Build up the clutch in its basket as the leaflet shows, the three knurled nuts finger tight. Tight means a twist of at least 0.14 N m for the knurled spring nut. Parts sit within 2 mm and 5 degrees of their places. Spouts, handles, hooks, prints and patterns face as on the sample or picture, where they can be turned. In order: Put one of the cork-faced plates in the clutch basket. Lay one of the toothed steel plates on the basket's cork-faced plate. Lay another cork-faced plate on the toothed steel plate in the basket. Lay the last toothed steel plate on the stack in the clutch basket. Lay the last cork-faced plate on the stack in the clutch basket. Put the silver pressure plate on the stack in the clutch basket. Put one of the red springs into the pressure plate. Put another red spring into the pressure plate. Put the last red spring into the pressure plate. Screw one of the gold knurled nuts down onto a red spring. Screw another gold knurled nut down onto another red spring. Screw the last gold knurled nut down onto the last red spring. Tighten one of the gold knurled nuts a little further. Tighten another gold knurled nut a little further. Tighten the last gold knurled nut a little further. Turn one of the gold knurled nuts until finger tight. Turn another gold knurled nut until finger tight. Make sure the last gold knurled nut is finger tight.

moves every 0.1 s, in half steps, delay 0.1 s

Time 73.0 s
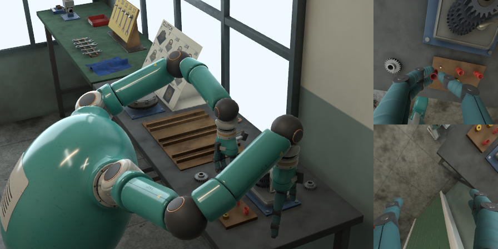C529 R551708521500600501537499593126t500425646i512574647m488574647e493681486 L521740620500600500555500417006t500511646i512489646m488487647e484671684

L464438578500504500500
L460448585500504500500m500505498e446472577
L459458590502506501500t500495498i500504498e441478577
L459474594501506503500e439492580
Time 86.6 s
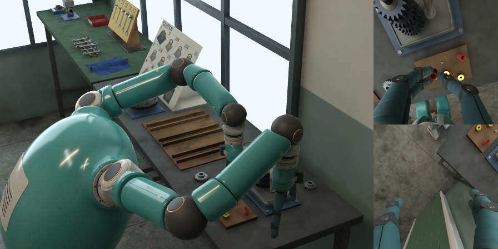C529 R551708521500600501537499593126t500425646i512574647m488574647e493681486 L526738608500600500507500400006t500510646i512487646m488487647e487672675

L457446582
L457454586502502501500m500505498e456470583
L455470589t500495498i500504498e452476583
L454484591
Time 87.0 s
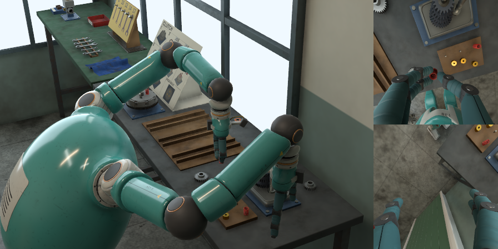C529 R551708521500600501537499593126t500425646i512574647m488574647e493681486 L517728624500600500506500400006t500510646i512487646m488487647e480667689

L453494593500502500500
L452498595
L452500595502502501500e435508580
L452500595e426506575
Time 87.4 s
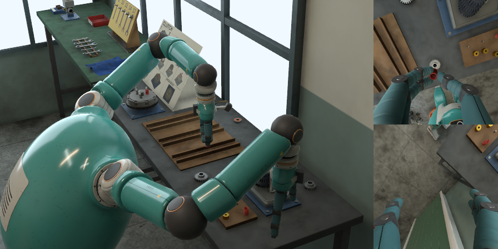C529 R551708521500600501537499593126t500425646i512574647m488574647e493681486 L505726647501600500505499400006t500510646i512487646m488488647e464667713

L452500595501502503500i500503499e423510569
L452500595t500496499i500502500m500504499e418516566
L452502595
L452500595502502501500
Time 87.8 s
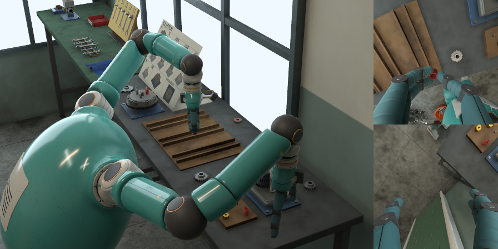C529 R551708521500600501537499593126t500425646i512574647m488574647e493681486 L496726665500600500504500400006t500511646i512487646m488488647e450669724

L452500595t500496498i500503499
L452500595
L452500595500502500500
L452500595
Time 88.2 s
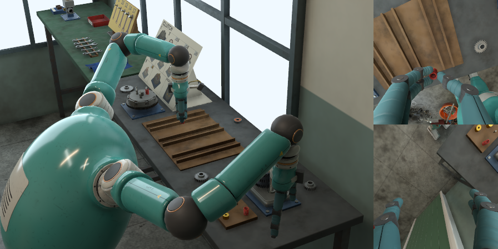C529 R551708521500600501537499593126t500425646i512574647m488574647e493681486 L485726686500600500503500400006t500510646i512487646m488488647e429675735

L450500594502502501500
L450500594
L453500593i500504498
L452500595502502501500
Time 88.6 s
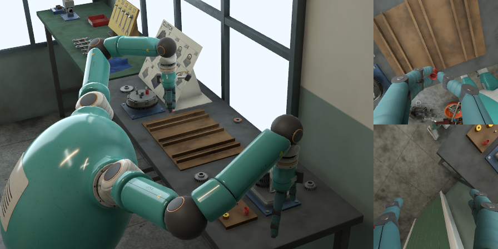C529 R551708521500600501537499593126t500425646i512574647m488574647e493681486 L474726707500600500501500400006t500510646i512487646m488488647e408682739

L452500595
L452500595t500495498i500503499e438526492
L452500595500502500500t500496499i500502500
L452500595
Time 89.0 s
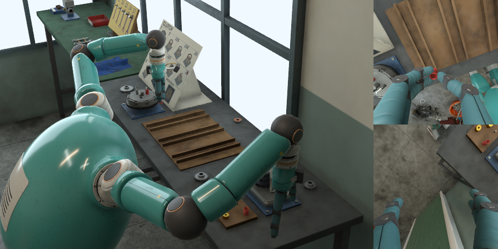C529 R551708521500600501537499593126t500425646i512574647m488574647e493681486 L462726730500600500500500400006t500511646i512488646m488488647e389688737

L450500594i500503499
L453498593502502501500t500495498e468514491
L453500593e477506491
L452500595t500494497i500504498m500505498e482498492
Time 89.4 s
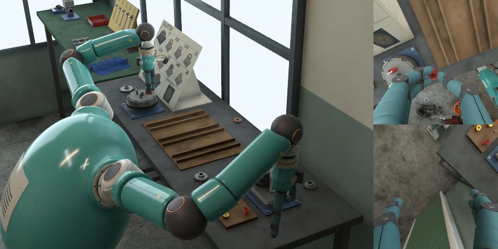C529 R551708521500600501537499593126t500425646i512574647m488574647e493681486 L451726751500600499499499400006t500511646i512487646m488488647e381691734

L453500593502502501500e486490492
L455500589t500495498i500504499e494486494
L459502578
L468504563
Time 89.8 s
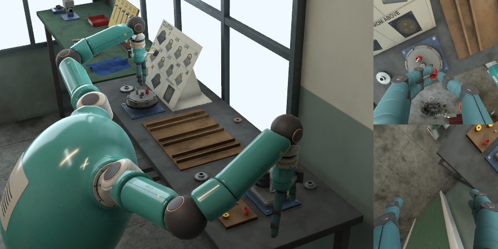C529 R551708521500600501537499593126t500425646i512574647m488574647e493681486 L441726771500600499498499400006t500510646i512487646m488488647e380688733

L480508542
L490512522
L495508509
hold
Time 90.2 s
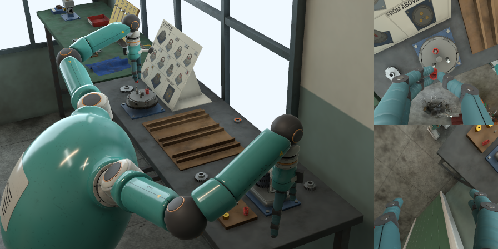C529 R551708521500600501537499593126t500425646i512574647m488574647e493681486 L437728779500600500498500400006t500510646i512488646m488488647e380688733

hold
hold
hold
L501508498
L499518497502500501500
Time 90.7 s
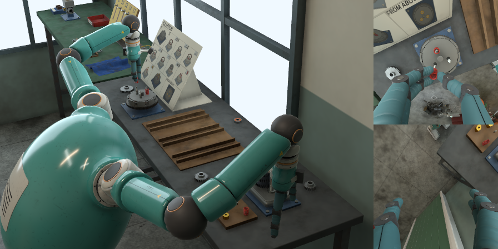C529 R551708521500600501537499593126t500425646i512574647m488574647e493681486 L437728779500600500498500400006t500510646i512488646m488488647e380688733

L499528497
L498534499503500499500
L500538500
L500538500
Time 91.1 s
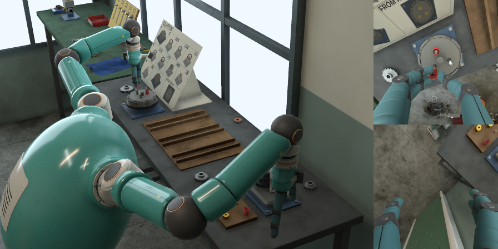C529 R551708521500600501537499593126t500425646i512574647m488574647e493681486 L436734779500600502498502400006t500510646i512488646m488488647e378688732

L500532500
L500522500
L500510500
hold
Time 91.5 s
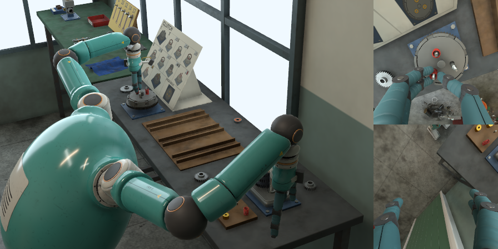C529 R551708521500600501537499593126t500425646i512574647m488574647e493681486 L436741779500600502498502400006t500510646i512488646m488488647e377688732

L500500500
hold
Lt500496499i500503499m500503499
Lt500499500i500501500m500501500
Lt500501500i500499500m500499500
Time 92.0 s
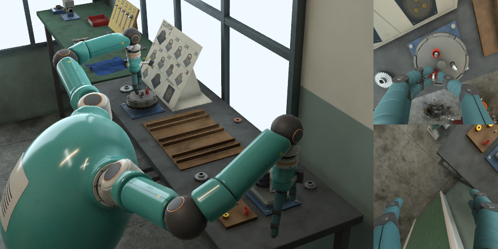C529 R551708521500600501537499593126t500425646i512574647m488574647e493681486 L436741779500600502498502400006t500511646i512488646m488488647e377688732

Lt500502500i500498500m500498500
Lt500503500i500496500m500497500
Lt500504500i500496500m500496500
hold
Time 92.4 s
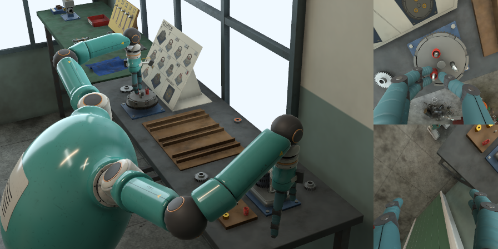C529 R551708521500600501537499593126t500425646i512574647m488574647e493681486 L436741779500600502498502400012t500514646i512485647m488485647e377688732

Lt500503499i500500499m500499500
Li500501500
hold
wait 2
L501490498t500503500i500497500m500497499e502508504
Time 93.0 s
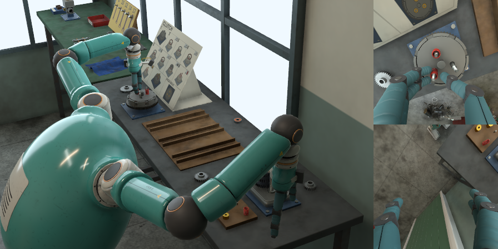C529 R551708521500600501537499593126t500425646i512574647m488574647e493681486 L436741779500600502498502400016t500517645i512484646m488484647e377688732

L502476497
L507460483m500498500
L517452466
L531464439
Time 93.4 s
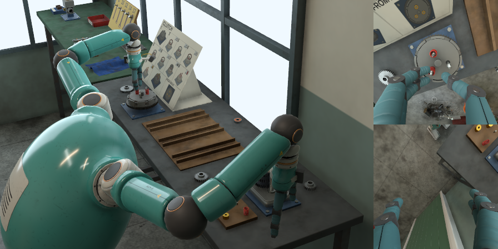C529 R551708521500600501537499593126t500425646i512574647m488574647e493681486 L438735776500600502498502400022t500520645i512481647m488481646e378689732

L545482415
L549494404e507502504
L550498402500498500500e514506508
L550500402498496499500
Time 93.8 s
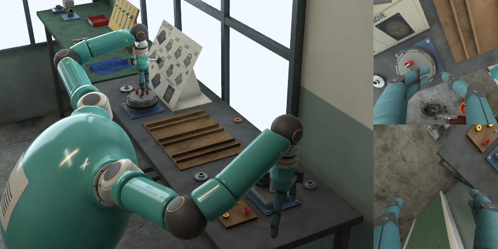C529 R551708521500600501537499593126t500425646i512574647m488574647e493681486 L447731758500600503498503400022t500520645i512481647m488481647e378689732

L552500403498492499500
L552500403497490501500
L552500403497488501500
L550502402498484499500
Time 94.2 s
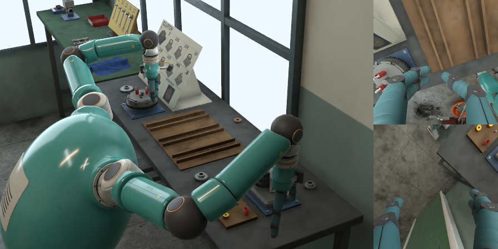C529 R551708521500600501537499593126t500425646i512574647m488574647e493681486 L459731736499600502504502400022t500520645i512481647m488481647e384687735

L550502402498484499500
L553500401498484499500
L553498401498484499500
L552500403498484499500
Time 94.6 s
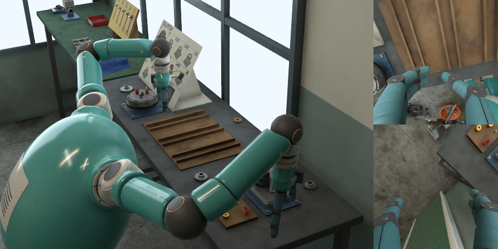C529 R551708521500600501537499593126t500425646i512574647m488574647e493681486 L470731714499600502516502401022t500520645i512481647m488481647e399684738

L550500402498484499500e596478498
L550500402498484499500e600476491
L552498403498484499500
L552502403498484499500
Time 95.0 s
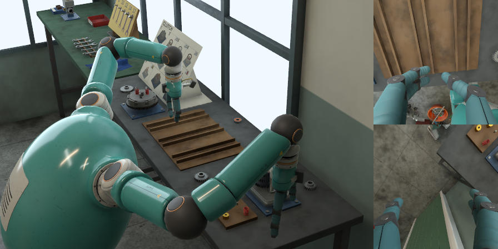C529 R551708521500600501537499593126t500425646i512574647m488574647e493681486 L481731693499600502527502404022t500520645i512481647m488481647e420680738

L553500401498484499500
L551498400498484499500e603478454
L550500402498484499500e597476445
L549500404498484499500e594482439
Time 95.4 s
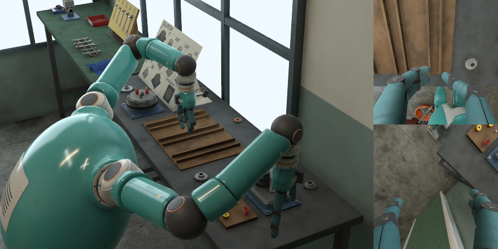C529 R551709521500600501537499593126t500425646i512574647m488574647e493681486 L493731671499600501539501408022t500520645i512481647m488481647e445676731

L550500402498484499500e588484433
L550500402498484499500
L551498400498484499500
L553498401499486497500
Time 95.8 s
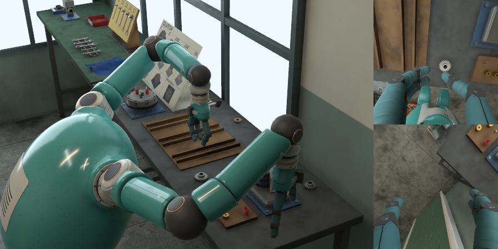C529 R551708521500600501537499593126t500425646i512574647m488574647e493681486 L504731649499600500550501413022t500520645i512481647m488481647e464672716

L552500403499486497500
L549500404498484499500e553492408
L550500402498484499500e546494404
L550500402498484499500e542500400
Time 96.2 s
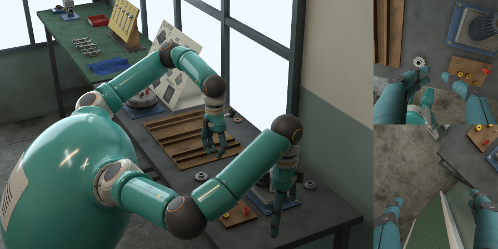C529 R551708521500600501537499593126t500425646i512574647m488574647e493681486 L517731625499600500561501421022t500520645i512481647m488481647e481671691

L550502402498486499500
L550506402499488497500
L549516404501490498500
L548530410500494500500
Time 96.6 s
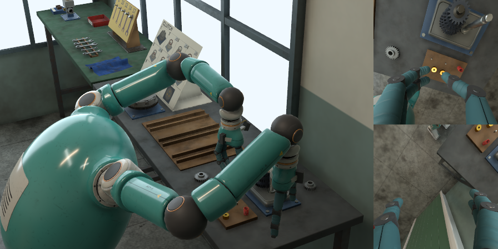C529 R551708521500600501537499593126t500425646i512574647m488574647e493681486 L528732604499600500568501427022t500520645i512481647m488481647e489674667

L544546417498496499500
L535554435
L524554454
L515542474
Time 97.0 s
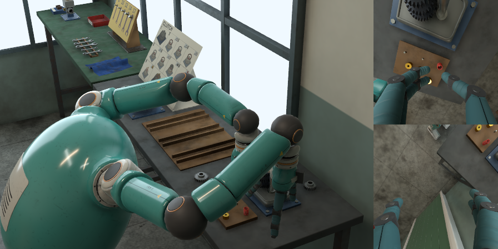C529 R551708521500600501537499593126t500425646i512574647m488574647e493681486 L536743589499600500569500428022t500520645i512481647m488481647e491683648

L506530490
L501514498
L500504500
hold
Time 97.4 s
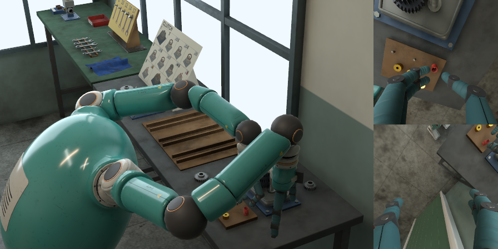C529 R551708521500600501537499593126t500425646i512574647m488574647e493681486 L536747587500600500569500428022t500520645i512481647m488481647e491686647

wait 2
L502508501
L501516503
L501526503
L502532501
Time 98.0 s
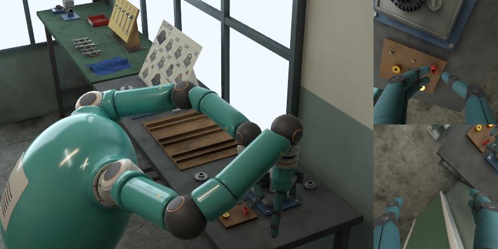C529 R551708521500600501537499593126t500425646i512574647m488574647e493681486 L537750588500600500569500428022t500520645i512481647m488481647e492687647

L500528500
L498520499
hold
hold
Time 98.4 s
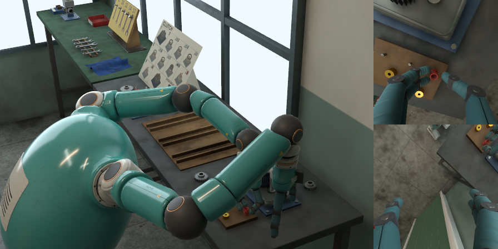C529 R551708521500600501537499593126t500425646i512574647m488574647e493681486 L537755588500600500569500428022t500520645i512481647m488481647e492689648

hold
Lt500495500i500505500m500505500
hold
Lt500495500i500505500m500506500
Lt500495500i500505500m500506500
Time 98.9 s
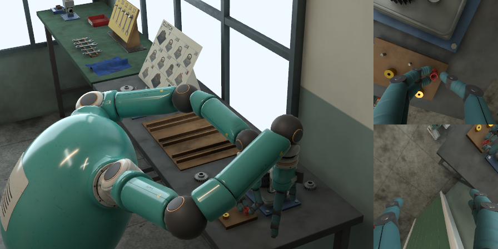C529 R551708521500600501537499593126t500425646i512574647m488574647e493681486 L537755587500600500569500428014t500516645i512485647m488485647e492690647

Lt500495500i500505500m500506500
Lt500495500i500505500m500506500
Lt500501500i500505500m500501499
Lt500497498i500502499m500504498
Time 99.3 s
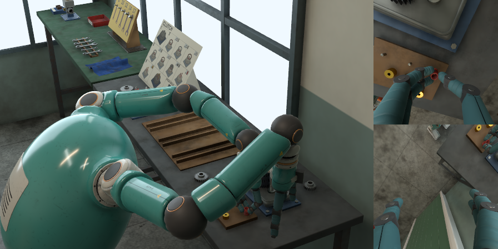C529 R551708521500600501537499593126t500425646i512574647m488574647e493681486 L537754587500600500569500428007t500513646i512489647m488489648e492689647

Lt500493497i500503498m500505497
Lt500494498i500501499m500503499
L500496500i500502499m500503499
L500488500
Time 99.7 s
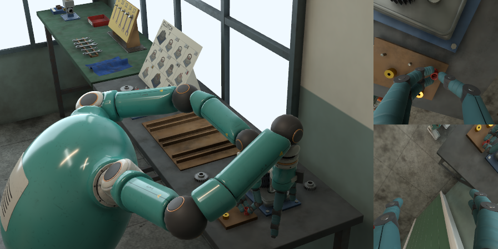C529 R551708521500600501537499593126t500425646i512574647m488574647e493681486 L537754588500600500569500428006t500512645i512489647m488489647e492689647

L498474503m500504499
L495458509
L489444523
L479434544
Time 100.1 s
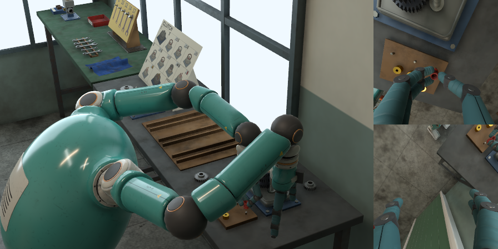C529 R551708521500600501537499593126t500425646i512574647m488574647e493681486 L535746590500600500569500428006t500512645i512489647m488489647e491684651

L469432561500498500500
L462436573502496501500e482444582
L458442580502492501500
L456450583500488500500i500504498m500505498
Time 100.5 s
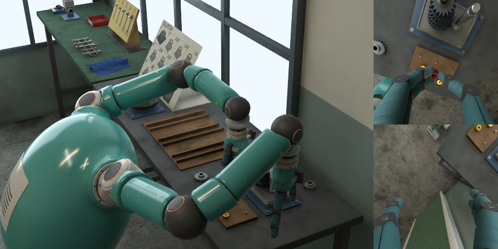C529 R551708521500600501537499593126t500425646i512574647m488574647e493681486 L529733603501600500571500430006t500512645i512489647m488489647e489675664

L455462589499486502500t500495498
L453478593501486503500
L452492595502486501500
L451498596502484501500e452490595
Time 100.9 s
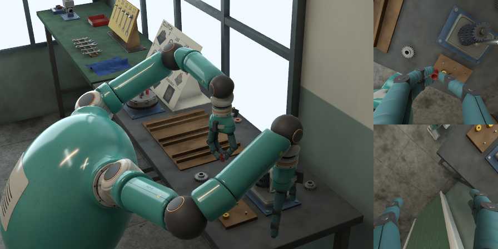C529 R551708521500600501537499593126t500425646i512574647m488574647e493681486 L517726625501600500579499438006t500512645i512490646m488489647e480668690

L453500597499484502500e445492591
L454500596499484502500
L451500596502484501500i500503499
L451500596502484501500
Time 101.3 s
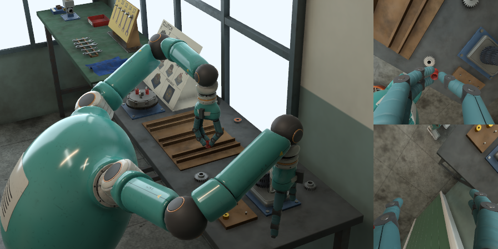C529 R551708521500600501537499593126t500425646i512574647m488574647e493681486 L508726644501600499585499447006t500512645i512490646m488489647e470667706

L452500595502484501500
L452500595502484501500e420508567
L451500596501484503500t500496499m500504499e412512564
L451500596499484502500e406516559
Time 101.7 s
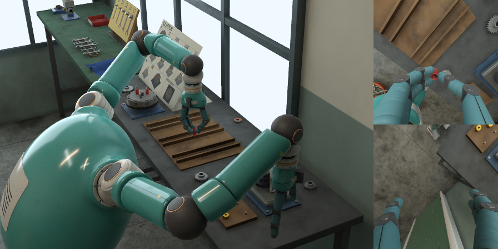C529 R551708521500600501537499593126t500425646i512574647m488574647e493681486 L497726665501600500591499458006t500512645i512489646m488489647e453669722

L451502596500484500500i500502499
L451500596502484501500
L452500595502484501500
L452500595502484501500
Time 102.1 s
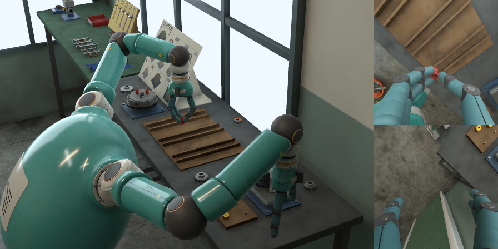C529 R551708521500600501537499593126t500425646i512574647m488574647e493681486 L485726686500600500595500470006t500513646i512489646m488489647e432674734

L451500596502484501500
L451500596500484500500
L452498595500484500500
L452498595502484501500
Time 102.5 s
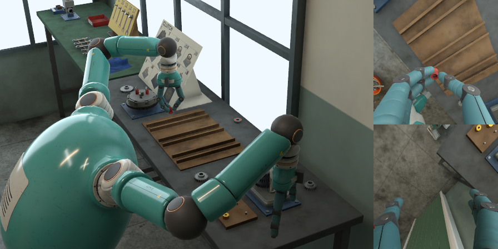C529 R551708521500600501537499593126t500425646i512574647m488574647e493681486 L474726707501600499598499482006t500512646i512489646m488489647e410681739

L451500596502484501500t500495498i500503499m500505498
L451502596502484501500e435526492
L450500594502486501500e445526491
L452500595500486500500
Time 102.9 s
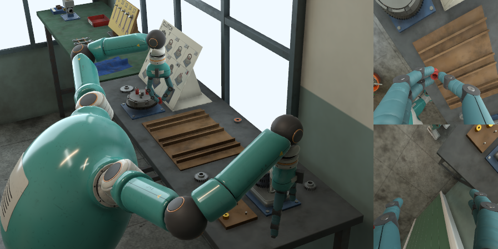C529 R551708521500600501537499593126t500425646i512574647m488574647e493681486 L464726728500600500600500494006t500512646i512489646m488489647e393686738

L451500596500486500500i500504499
L451500596502486501500
L452500595502488501500e475512492
L453500593t500494498e479506492
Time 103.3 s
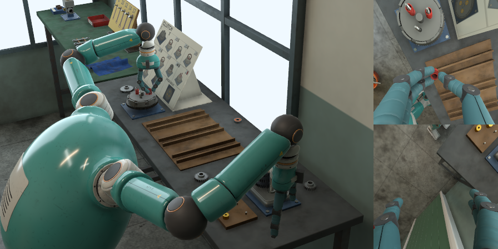C529 R551708521500600501537499593126t500425646i512574647m488574647e493681486 L453726749500600499600500504006t500512646i512489646m488490647e383690735

L455500585502496501500e486492492
L462502573e491494495
L473506554
L485510533t500496498i500503499
